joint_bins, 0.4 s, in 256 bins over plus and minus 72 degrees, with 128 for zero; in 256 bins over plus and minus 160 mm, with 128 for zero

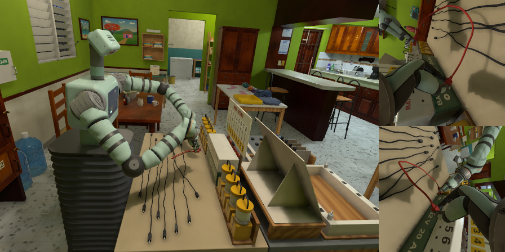R joints 39 30 -21 99 88 -92 -31, 523 -109 151, 42 1 -91, -1 100 0, 2, tips 12 29 104, 13 49 105, 6 38 52. L joints 79 42 -94 81 104 -23 -44, 562 55 73, 42 0 -91, 0 100 0, 2, tips 13 -30 105, 14 -50 105, 6 -38 52. Torso joints 302. Base. Camera 376 -1091 676, 10 92 -37, 99 -8 6

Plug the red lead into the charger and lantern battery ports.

128 125 129 122 126 129 123 1 128 128 128 128 128 128 128 128 128 120 122 136 114 138 122 112 0 128 128 128 128 128 128 128 128 128 128 128 128 128
